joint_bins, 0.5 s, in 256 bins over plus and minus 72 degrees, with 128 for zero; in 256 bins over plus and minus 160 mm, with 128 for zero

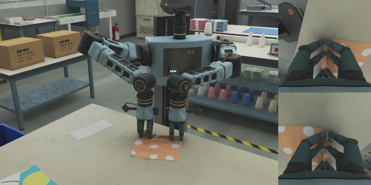R joints -50 128 40 114 -74 66 67, 436 -248 16, 1 1 -100, -95 31 -1, 5, tips 19 -3 131, 19 18 131, -19 6 133, -19 -11 132. L joints 91 -14 -94 53 93 -87 -131, 472 -129 16, 0 0 -100, 95 -31 0, 0, tips 18 7 131, 19 -7 132, -19 -3 131, -19 11 131. Torso joints 561. Camera 1412 -423 593, -92 14 -37, 16 99 -2

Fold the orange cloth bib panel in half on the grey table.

128 128 128 128 128 128 128 0 128 148 113 128 96 108 128 99 102 128 160 103 128 128 128 129 128 128 128 0 128 125 125 128 131 123 128 132 123 128 124 123 128
